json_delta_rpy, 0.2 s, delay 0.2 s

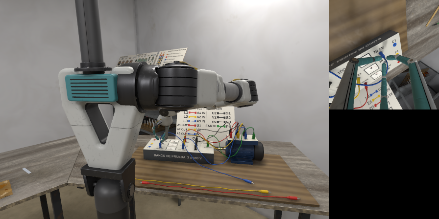R 605 15 1041, 39 30 -87, 68 55 49, 18, tips 0 -15 199, 13 7 200, -14 7 199. Base. Camera -462 -307 1461, 94 26 -21, 26 -97 -3

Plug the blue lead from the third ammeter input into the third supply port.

{"arm": {"position": {"x": -17.9, "y": -35.5, "z": 17.9}, "rotation": {"roll": -5.2, "pitch": 4.2, "yaw": 2.0}, "grip": 0.14, "middle": {"middle_x": 1.1, "middle_y": -0.5, "middle_z": -0.1}}}
